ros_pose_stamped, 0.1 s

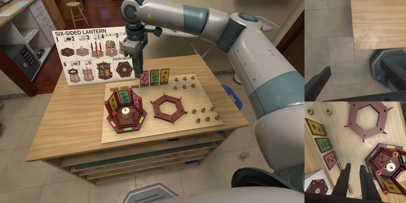R 629 -81 180, 0 0 -100, -83 56 0, 24. L 409 443 228, 0 0 -100, 0 -100 0, 128. Base. Head -14 50. Camera 129 -17 578, 62 -16 -77, -25 -97 0
right_pose: {position: {x: 0.6285, y: -0.0813, z: 0.1801}, orientation: {x: 0.471, y: -0.882, z: -0.002, w: 0.001}}
right_gripper: {position: 0.0236}
left_pose: {position: {x: 0.4091, y: 0.4432, z: 0.2284}, orientation: {x: 1.000, y: 0.001, z: -0.001, w: 0.001}}
left_gripper: {position: 0.1280}
base: {forward: 0.0000, left: 0.0000, turn_left: 0.000}
head: {pan: -0.249, tilt: 0.879}

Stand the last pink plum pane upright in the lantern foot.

right_pose: {position: {x: 0.6637, y: -0.0968, z: 0.1726}, orientation: {x: 0.557, y: -0.830, z: 0.001, w: -0.001}}
left_pose: {position: {x: 0.4092, y: 0.4433, z: 0.2283}, orientation: {x: 1.000, y: 0.001, z: 0.000, w: 0.000}}
base: {forward: 0.0000, left: 0.0001, turn_left: 0.000}
